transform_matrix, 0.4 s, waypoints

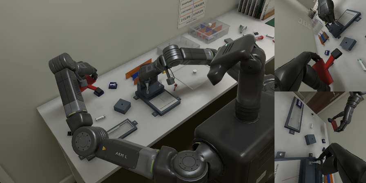R 541 -14 108, 28 -20 -94, 57 82 0, 3, tips 16 33 125, 16 57 126, 7 45 64, -10 42 58, -21 42 52. L 688 222 157, 32 5 -95, -17 98 0, 86, tips 15 7 124, 24 -95 126, 6 -94 125, -10 -43 56, -22 -41 51. Base. Camera -125 517 869, 59 -42 -69, -61 -79 -5
right matrix: -0.773 0.571 0.276 0.541 0.536 0.821 -0.196 -0.014 -0.338 -0.004 -0.941 0.108; gripper: 0.003; thumb: 0.016 0.033 0.125; index: 0.016 0.057 0.126; middle: 0.007 0.045 0.064; ring: -0.010 0.042 0.058; little: -0.021 0.042 0.052
left matrix: -0.931 -0.174 0.322 0.688 -0.166 0.985 0.053 0.222 -0.327 -0.004 -0.945 0.157; gripper: 0.086; thumb: 0.015 0.007 0.124; index: 0.024 -0.095 0.126; middle: 0.006 -0.094 0.125; ring: -0.010 -0.043 0.056; little: -0.022 -0.041 0.051
base: 0.000 0.000 0.000

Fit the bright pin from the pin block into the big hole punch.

right matrix: -0.773 0.571 0.276 0.541 0.536 0.821 -0.195 -0.015 -0.338 -0.003 -0.941 0.097; gripper: 0.000; thumb: 0.017 0.043 0.122; index: 0.017 0.047 0.123; ring: -0.010 0.042 0.057; little: -0.020 0.041 0.053
left matrix: -0.931 -0.174 0.322 0.688 -0.166 0.985 0.054 0.222 -0.326 -0.003 -0.945 0.157; gripper: 0.071; thumb: 0.018 -0.039 0.123; index: 0.023 -0.068 0.125; middle: 0.006 -0.071 0.122; ring: -0.011 -0.042 0.056; little: -0.021 -0.041 0.052
